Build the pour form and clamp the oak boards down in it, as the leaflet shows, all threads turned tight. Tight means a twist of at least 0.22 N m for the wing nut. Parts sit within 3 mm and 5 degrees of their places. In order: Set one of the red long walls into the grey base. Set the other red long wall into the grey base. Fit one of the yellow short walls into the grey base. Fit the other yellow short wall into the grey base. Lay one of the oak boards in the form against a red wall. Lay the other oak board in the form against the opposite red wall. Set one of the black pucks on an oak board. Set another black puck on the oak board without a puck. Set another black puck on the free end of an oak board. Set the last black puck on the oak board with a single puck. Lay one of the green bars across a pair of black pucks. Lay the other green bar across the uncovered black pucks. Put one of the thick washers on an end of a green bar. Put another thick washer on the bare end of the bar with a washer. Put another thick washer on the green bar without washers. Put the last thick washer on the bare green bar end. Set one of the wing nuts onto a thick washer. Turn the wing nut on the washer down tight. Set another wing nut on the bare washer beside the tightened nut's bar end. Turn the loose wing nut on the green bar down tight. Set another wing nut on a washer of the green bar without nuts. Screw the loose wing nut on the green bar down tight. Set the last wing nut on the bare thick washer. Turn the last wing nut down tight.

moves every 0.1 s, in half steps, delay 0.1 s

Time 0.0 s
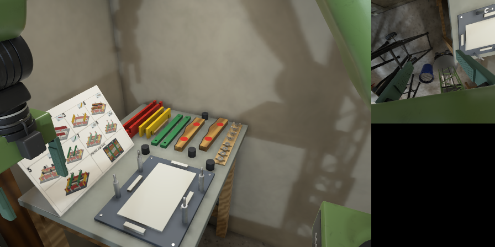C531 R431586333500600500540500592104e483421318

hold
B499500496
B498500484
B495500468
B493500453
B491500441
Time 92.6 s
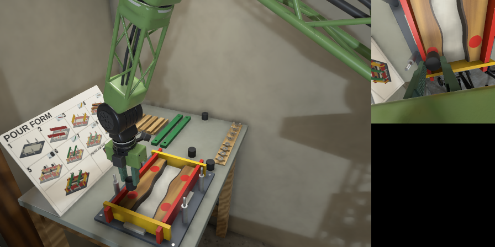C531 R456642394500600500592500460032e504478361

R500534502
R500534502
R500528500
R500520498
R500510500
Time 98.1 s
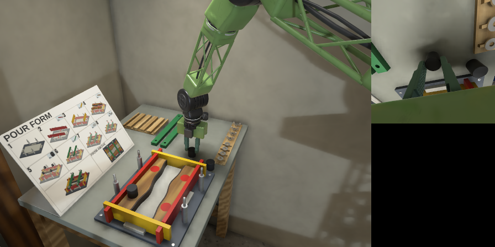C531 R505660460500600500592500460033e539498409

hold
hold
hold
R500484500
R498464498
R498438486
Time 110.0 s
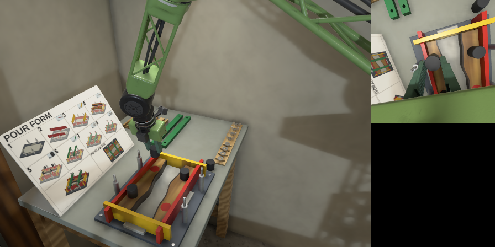C531 R471637428511596526591500460032e512479372

R498522496
R498508500
hold
hold
hold
hold
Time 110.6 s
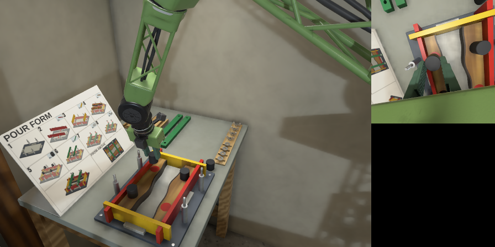C531 R471640427511596525592500460032e511481372

hold
R500512500
R500524500
R500534500
R500534500
R500528500
R500520500
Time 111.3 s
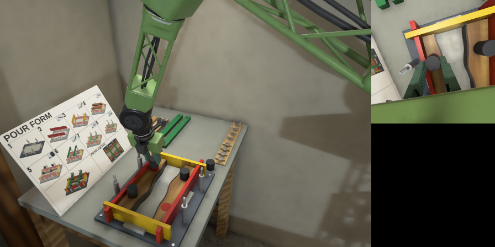C531 R471647427511596525592500460032e508486374

hold
hold
hold
R500500500500500500510
hold
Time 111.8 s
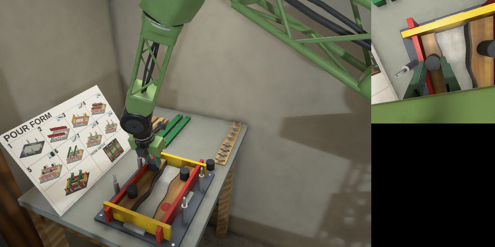C531 R471649427511596525592500460034e508487374

hold
hold
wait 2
R500486500
R502468500
R514444503498500500500
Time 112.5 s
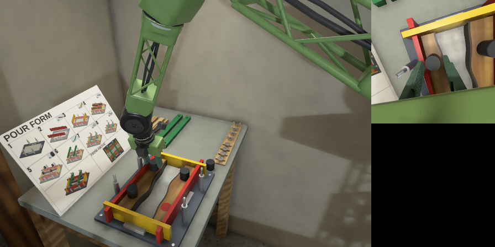C531 R471647427511596525592500460042e509485374

R531432507496500502508
R561448515492500503500
R586474521487500505500
R598498527485500506500
R600504527485500506500
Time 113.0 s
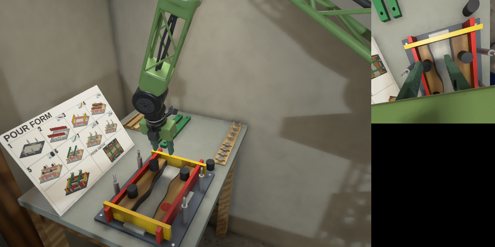C531 R485635431508598518592500460050e524473380

R600508525485500506500
R600510525485500506500
R602510525485500506500
R598514525485500504500
R580536521489500505500
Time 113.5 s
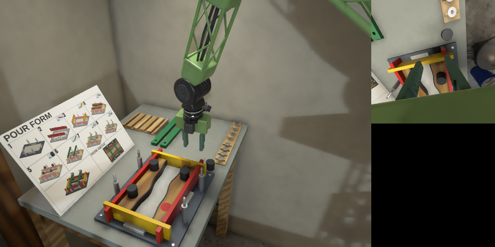C531 R515638438502600504592500460050e543471394

R559554514492500503500
R533554508
R514542503498500500500
R502522500
hold
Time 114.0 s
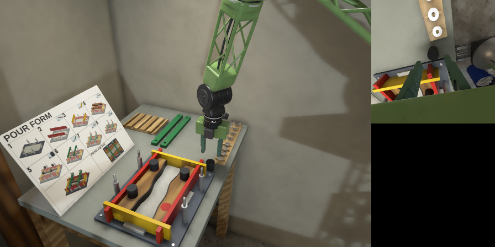C531 R523649440500600500592500460050e547479403

hold
hold
hold
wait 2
R498512500500500500496
R498526498
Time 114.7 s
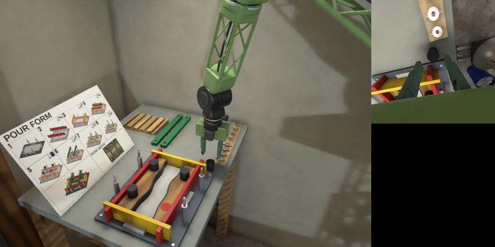C531 R523650440500600500592500460050e546480403

R498536498
R500538500
R500536500
R500530500
R500516500
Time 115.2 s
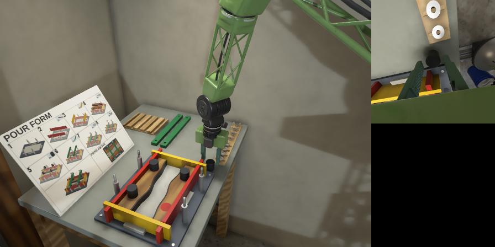C531 R523659440500600500592500460046e544487406

hold
hold
R500500498500500500460
R500500500500500500460
R500500500500500500460
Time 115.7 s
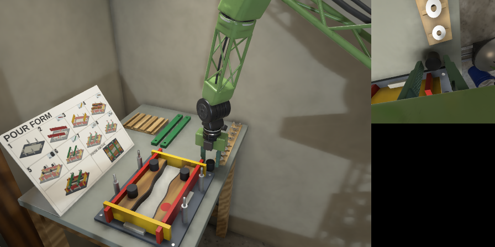C531 R523660440500600500592500460034e544488406

R500500500500500500466
hold
hold
hold
hold
R500484500
